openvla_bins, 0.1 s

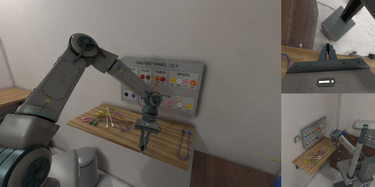R 11 244 604, -20 98 -4, -97 -20 14, 10. Base. Camera 487, 2 -94 -34

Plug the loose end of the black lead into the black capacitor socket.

120 120 137 143 97 121 0 128 128 128
